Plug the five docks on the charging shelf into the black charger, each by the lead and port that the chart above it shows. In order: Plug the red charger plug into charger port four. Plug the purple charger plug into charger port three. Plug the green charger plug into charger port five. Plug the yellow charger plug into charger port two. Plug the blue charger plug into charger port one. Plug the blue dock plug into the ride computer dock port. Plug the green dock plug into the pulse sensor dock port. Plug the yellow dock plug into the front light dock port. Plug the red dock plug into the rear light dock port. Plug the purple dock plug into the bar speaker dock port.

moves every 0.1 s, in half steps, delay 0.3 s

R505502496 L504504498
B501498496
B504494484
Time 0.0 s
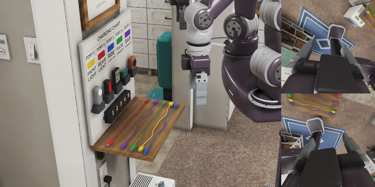C527 R535641681500600500496500600094e588549642 L533642526500600499495501600094e596548544

B509487468
B513481453
B516477442
B518474435
B519472433
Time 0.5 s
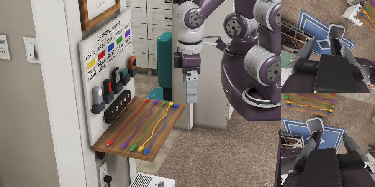C527 R539640688500600500503500600094e589549646 L527642534500600500502500600094e592548548

B518473435
B516476441
B513480451
B510486464
B506492479
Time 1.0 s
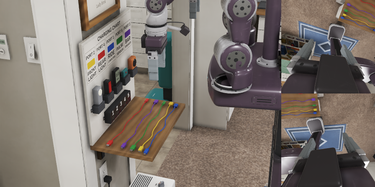C527 R554641719500600500527500596094e593549664 L505642573500600499527501596094e573548568

R504498493
hold
hold
hold
hold
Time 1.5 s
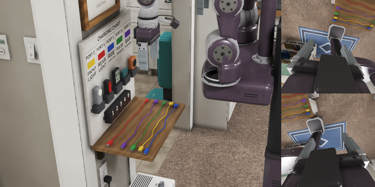C527 R563641728500600500536500593094e597549671 L500642587500600499536501593094e565548579

hold
hold
L505500496
hold
hold
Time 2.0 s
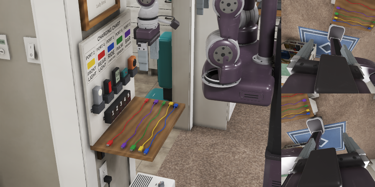C527 R563641728500600500536500593094e597549672 L500642587500600499536501593094e565548579

R499522497501502503460 L498524499501498503460
R492546498501502503460 L491550500502498505460
R488568500502504504460 L485574498503498506460
R483584502503506506472 L479590497506496510476
R482592499502506508500 L477598496505494512500
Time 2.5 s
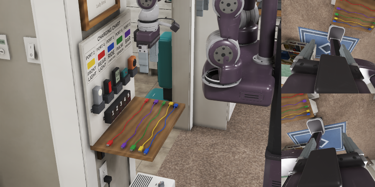C527 R562646728500600500537500593058e595550674 L499648587498600500535501594055e561548579

R484594500502506508500 L479600497504494514500
R486594501502506508500 L480600498504494514500
R486590501503506506500 L481598496505492512500
R488582500503506506500 L486594497503490511500
R491574500503506506500 L485580503502488513500
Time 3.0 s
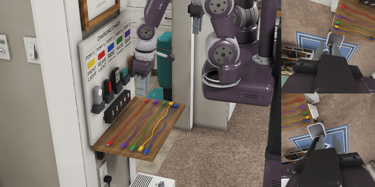C527 R556668728495600502542501591030e588554686 L492671588490599503531500595031e542553581

R495574497503506506500 L480568507505484516500
R495584497503506506500 L479572513505478519500
R490594497505506507500 L477578521504474518500
R485594498504506509500 L476576526503470515500
R486588497504506509500 L475570527503468515500
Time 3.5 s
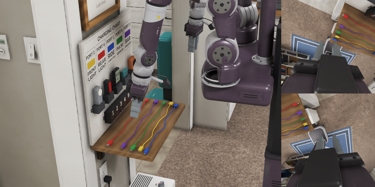C527 R551692729491599505548500588030e575569703 L484696591477597503515501599031e529575584

R491568495 L475556527500468516500
R498546496504502505500 L478550527500468516500
R504524498502502504500 L479548529500468516500
R507506495 L479544529498466515500
L480542528497466514500
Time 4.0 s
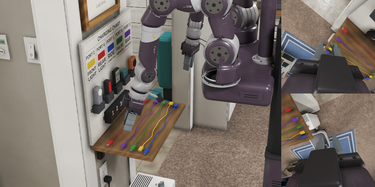C527 R546713729487599508551500586030e574590702 L475713599465593494485501599031e520592595

L480542528498466512500
L481542526497468510500
L482538524497468510500
L483532525498466508500
L486528524498464503500
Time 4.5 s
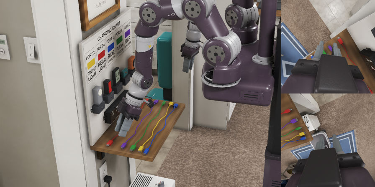C527 R546713729486599508552500586030e574591701 L467724608459588478454501589031e511605611

L490524522499466502500
L493522521501468503500
L497516514502474501500
L498510508502484501500
Le492542498
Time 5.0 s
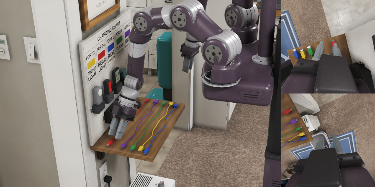C527 R546713729486599508552500586030e574591701 L462731615465586464430501571031e507614620

L505500496500498500500e496532495
Le490528497
hold
L498502495499502502500
L490512497499504502500
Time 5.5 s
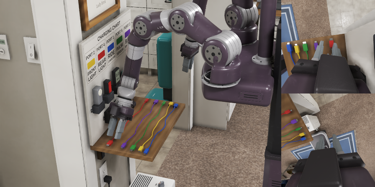C527 R546713729486599508552500586030e574591701 L461733618469587461422501563031e507619622

L483520497502506501500
L486524497502506501500
L493522496
L500516496
L505510496
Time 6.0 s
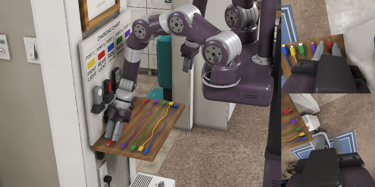C527 R546713729486599508552500586030e574591701 L457737618468587462425500566031e505623622

L506506494
hold
L506500494
L506500494501500503469
hold
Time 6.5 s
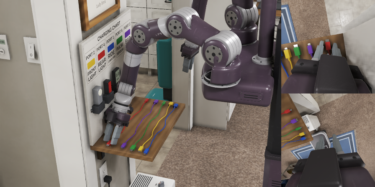C527 R546713729486599508552500586030e574591701 L457740619467587463425500566031e505626622

hold
L503498495500500500500
hold
hold
hold
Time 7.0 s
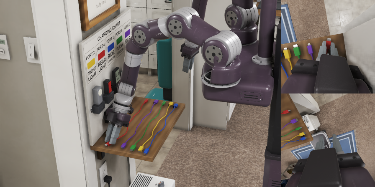C527 R546713729486599508552500586030e574591701 L456740619467587463425500566016e505626622

hold
L507500492
L508500491
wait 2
L511482493500504500500
L520462489500510500500
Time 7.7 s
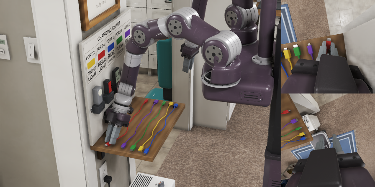C527 R546713729486599508552500586030e574591701 L457741618467587463425500566016e505626622

L529444484500520500500
L533430482500528500500
L534426480499532502500
L534434480497534501500
L533442486498536499500
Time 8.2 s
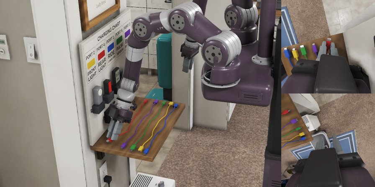C527 R546713729486599508552500586030e574591701 L460733617464587467431499572016e507617620

L532448495498536499500
L533460514498536499500
L534474538500536500500
L533488560500536500500
L534500579500536500500
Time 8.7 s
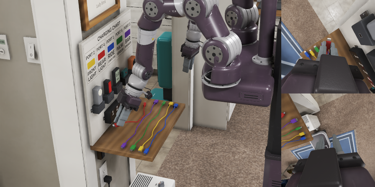C527 R546713729486599508552500586030e574591701 L468715616455587480459499591016e517598613

L532510589500534500500
L531516596500532500500
L531520596500530500500
L530522593503530499500
L525524590503530499500
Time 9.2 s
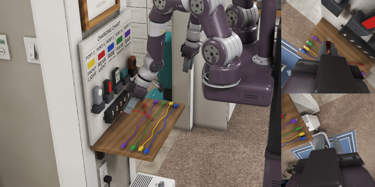C527 R546713729486599508552500586030e574591701 L476712635451587496492500600016e526596619

L521528585503530499500
L513536574503528499500
L502542561500526500500
L497540542500522500500
L495532520503514499500
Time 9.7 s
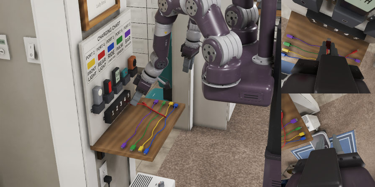C527 R546713729486599508552500586030e574591701 L481718661452587509520500598016e530603632

L498518503503508499500
L501506494
hold
hold
hold
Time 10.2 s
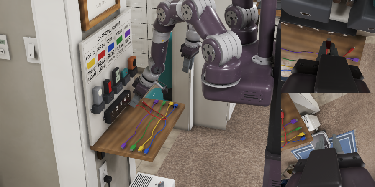C527 R546713729486599508552500586030e574591701 L480727673455587518536500593016e528613636

hold
hold
hold
hold
hold
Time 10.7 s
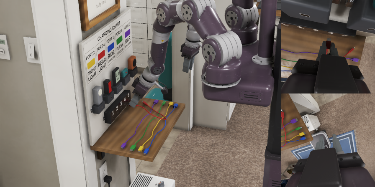C527 R546713729486599508552500586030e574591701 L480727673455587518536500593016e528613636

hold
hold
hold
hold
hold
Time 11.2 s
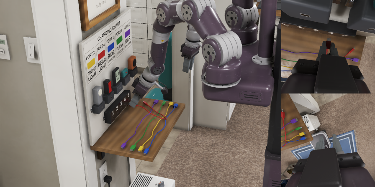C527 R546713729486599508552500586030e574591701 L480727673455587518536500593016e528613636

hold
hold
L499500493501500503500
L496498495502500505500
L494500494
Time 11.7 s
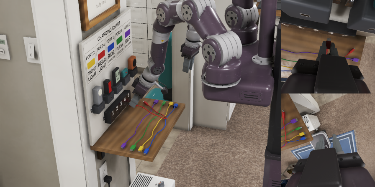C527 R546713729486599508552500586030e574591701 L480727673455587518536500593016e528613636

L493500496
L493500496
L493500496
L493500496
L490498497502500501500
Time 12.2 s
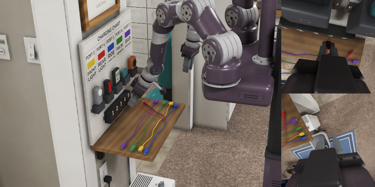C527 R546713729486599508552500586030e574591701 L478727674453586518536500593016e527614636

L485498498
L481498501
Re460506530 L482498499e471528502
L485498498
hold
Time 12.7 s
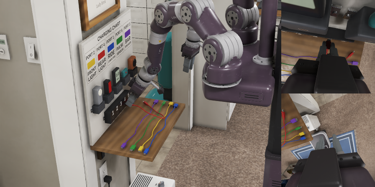C527 R546713729486599508552500586030e574591701 L476727675455587518537500593016e525614637

hold
L494500494
L499498493
L506498490
R508502493 L509498489
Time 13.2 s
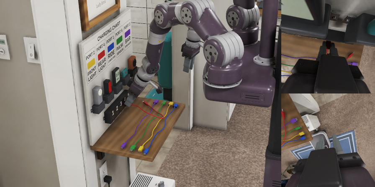C527 R546713729486599508552501586030e574591702 L475727675455587518537500593016e525615636

L511498488
hold
hold
R511500493502500501496 L510498487500500500511
hold
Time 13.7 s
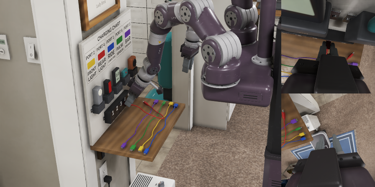C527 R546714729486599508552500586030e574591701 L475727675453586519536500593016e526615636

hold
R508502493
R506504494 L505502491
R500504488501506503500 L511492488
R493504484502516505500 L521480484
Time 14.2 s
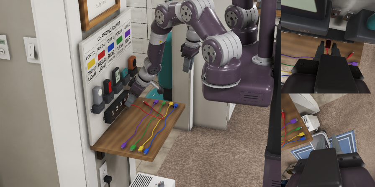C527 R546713729486599509552500586026e574591701 L475727675453586519537500593027e526614635

R486502480505524507500 L530466471499498497500
R479500477507528511500 L537460454497498494500
R473500475509530512500 L538462437495498488500
R473502475508532509500 L539468419492496482500
R474504474508532509500 L538472409491496479500
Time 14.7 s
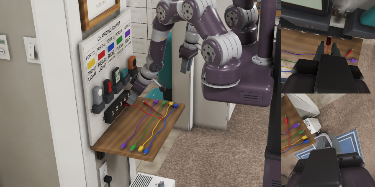C527 R542714727483598514563500577026e574593695 L479721672454587518536499593027e529606633

R475506475508532509500 L537476402490494476500
R480506475508532507500 L534480395491494479500
R482508471509532505500 L534488388491494479500
R478506474510532506500 L531500380492494482500
R477506476510530506500 L533512372491494483500
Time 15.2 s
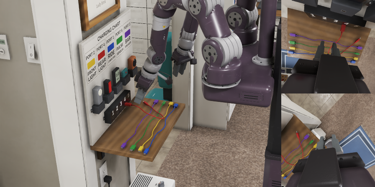C527 R533715722482595526582500557026e571596688 L487712653468594512533499594027e528592624

R479506477510530506500 L527514371493496487500
R477506476510532503500 L520514376493496492500
R477508476510532503500 L512512381496494495500
R476514477510532503500 L507512387498494496500
R476516477508532502500 L504510387498494499500
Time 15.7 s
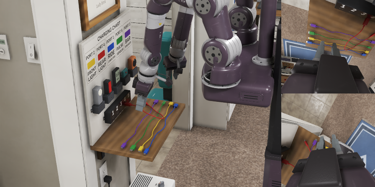C527 R525717716488591540596500529026e560599682 L489708627480598508529498596027e525585607

R476518477506532501500 L498510391
R474522476506532501500 L497510392497496501500
R474530476504532500500 L499512392497494501500
R473540475502532501500 L501514393497494501500
R473546475502532501500 L505514397498494499500
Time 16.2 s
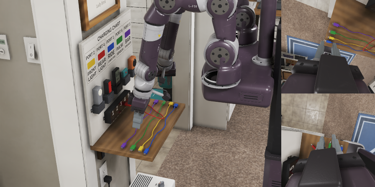C527 R516721709503587550600500493026e543607674 L486710595483598506524498597027e525588584

R479540481500526500500e460556502 L506512416e440514457
R487528486499518502500 L508510438
R497514494 L515508469498498499500
R503504499499502502500 L519506490
R506500501
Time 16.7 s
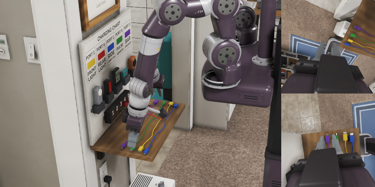C527 R508732703518586548594500465026e532619671 L482713570483598505520498598027e523591570

hold
R505502503
R503512506 L510504499
R504524509500502500500
R505528507
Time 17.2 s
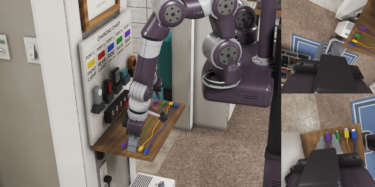C527 R507733703518586547593500463026e532620671 L483713568484599504519499598027e523591569

R507524504
R508518502
R506512501
R504506500
R504504500
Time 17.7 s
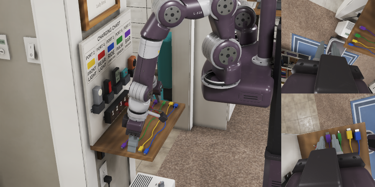C527 R507739704519586547593500462026e531626672 L483713568484599504519499598027e523591569

hold
hold
R506500501500500500474
hold
hold
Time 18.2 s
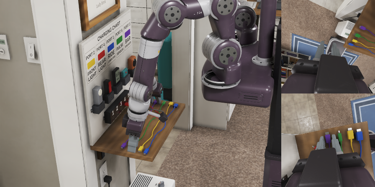C527 R507741704519586547593500462026e531628672 L483713568484599504519499598027e523591569

hold
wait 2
R504482500502494501500
R503462502502486501500
R503446502500476500500
R503440502500470500500
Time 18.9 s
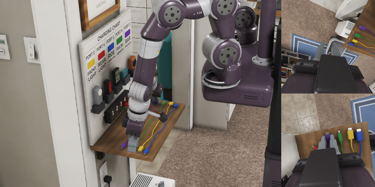C527 R507741704519586547593500462016e531628672 L483713568484599504519499598027e523591569

R502442504500468500500e509464505
R502446504501466498500e511472509
R505450503501466498500
R504456500500466500500
R502460497502466501500
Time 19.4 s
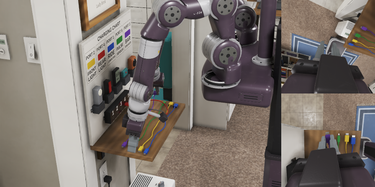C527 R506726704505587550599500489016e538610671 L483713568484599504519499598027e523591569

R500466491503468499500
R496472482501466498500
R491480474500466500500
R486488467500466500500
R482494458500466500500
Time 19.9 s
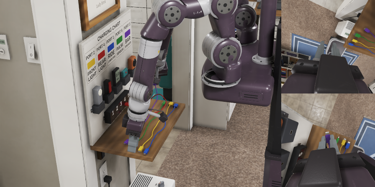C527 R505715704491586550598500518016e545601670 L483713568484599504519499598027e523591569

R477502450500466500500
R475508447499466502500
R472512440497466501500
R469516437498466499500
R469518437500466500500
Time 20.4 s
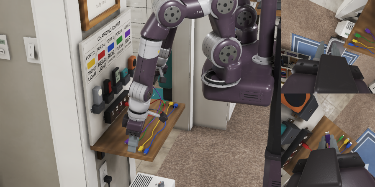C527 R499712693475586544587499550016e548599665 L483713568484599504519499598027e523591569

R469520437499464502500
R470522439497464501500
R470526444498466499500
R468534454498466499500
R467540465499466502500
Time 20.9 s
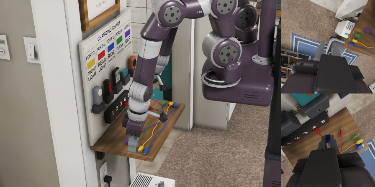C527 R488717674461586532563499578016e546605657 L483713568484599504519499598027e523591569

R474538481499474502500
R485532494497482501500
R496518500
Re474524513
hold
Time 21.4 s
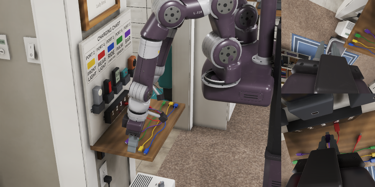C527 R478726664455587521540499592016e542613656 L482713568484599504519499598027e523591569

hold
hold
hold
hold
hold
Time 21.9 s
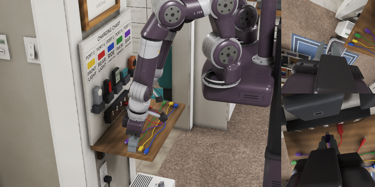C527 R477728664454587518536500593016e543616657 L483713568484599504519499598027e523591569

hold
hold
hold
hold
hold
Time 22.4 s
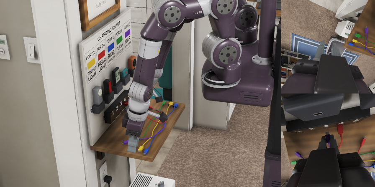C527 R477728664454587518536500593016e543616657 L483713568484599504519499598027e523591569

hold
hold
hold
hold
hold
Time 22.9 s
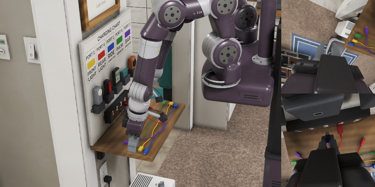C527 R477728664454587518536500593016e543616657 L483713568484599504519499598027e523591569

hold
hold
hold
R504498505501500503500
R498496508
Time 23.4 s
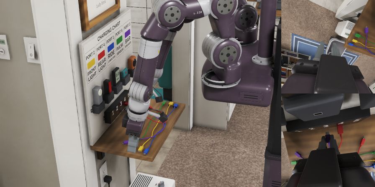C527 R477728664454587518536500593016e543616657 L483713568484599504519499598027e523591569

R497498510
R498500508
R499500506
R497500505
R497500505
